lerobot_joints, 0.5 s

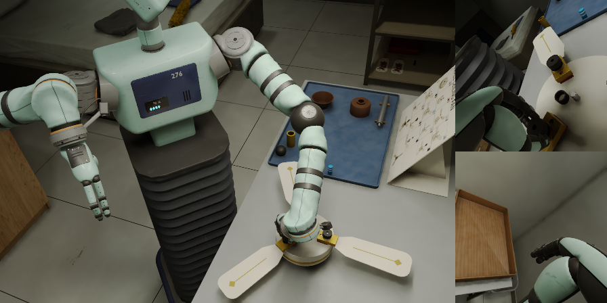R joints 99 79 -64 109 118 -101 85, 472 -240 1336, 0 0 -100, 100 0 0, 81, tips 13 -10 103, 18 89 104, 3 90 105. L joints 67 31 -83 56 145 -117 -105, 437 185 902, 0 -1 -100, 100 1 0, 20, tips 13 -23 104, 17 -56 105, 3 -55 104. Torso joints 371. Base. Camera 1104 -167 1938, -71 22 -67, 38 92 -10
{"right_j1.pos": 99.4, "right_j2.pos": 79.3, "right_j3.pos": -63.9, "right_j4.pos": 108.8, "right_j5.pos": 117.8, "right_j6.pos": -101.4, "right_j7.pos": 85.2, "right_grip.pos": 100, "right_thumb_x.pos": 12.6, "right_thumb_y.pos": -10.3, "right_thumb_z.pos": 103.3, "right_index_x.pos": 17.8, "right_index_y.pos": 89.0, "right_index_z.pos": 104.3, "right_middle_x.pos": 3.4, "right_middle_y.pos": 89.6, "right_middle_z.pos": 105.3, "left_j1.pos": 66.6, "left_j2.pos": 31.4, "left_j3.pos": -83.2, "left_j4.pos": 55.9, "left_j5.pos": 145.4, "left_j6.pos": -117.2, "left_j7.pos": -105.4, "left_grip.pos": 24, "left_thumb_x.pos": 13.4, "left_thumb_y.pos": -22.9, "left_thumb_z.pos": 104.0, "left_index_x.pos": 17.4, "left_index_y.pos": -55.5, "left_index_z.pos": 105.2, "left_middle_x.pos": 3.4, "left_middle_y.pos": -54.6, "left_middle_z.pos": 104.1, "t1.pos": 371.4, "forward.pos": 0.0, "left.pos": 0.0, "turn_left.pos": 0.0}

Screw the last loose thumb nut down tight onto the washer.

{"right_j1.pos": 99.4, "right_j2.pos": 79.3, "right_j3.pos": -63.9, "right_j4.pos": 108.9, "right_j5.pos": 117.7, "right_j6.pos": -101.3, "right_j7.pos": 85.3, "right_grip.pos": 100, "right_thumb_x.pos": 12.6, "right_thumb_y.pos": -10.3, "right_thumb_z.pos": 103.3, "right_index_x.pos": 17.8, "right_index_y.pos": 89.0, "right_index_z.pos": 104.3, "right_middle_x.pos": 3.4, "right_middle_y.pos": 89.6, "right_middle_z.pos": 105.3, "left_j1.pos": 67.6, "left_j2.pos": 28.8, "left_j3.pos": -86.4, "left_j4.pos": 70.4, "left_j5.pos": 125.4, "left_j6.pos": -130.2, "left_j7.pos": -131.7, "left_grip.pos": 6, "left_thumb_x.pos": 12.2, "left_thumb_y.pos": -36.8, "left_thumb_z.pos": 100.0, "left_index_x.pos": 17.2, "left_index_y.pos": -44.4, "left_index_z.pos": 102.2, "left_middle_x.pos": 3.3, "left_middle_y.pos": -53.9, "left_middle_z.pos": 104.2, "t1.pos": 371.9, "forward.pos": 0.0, "left.pos": -0.1, "turn_left.pos": 0.0}
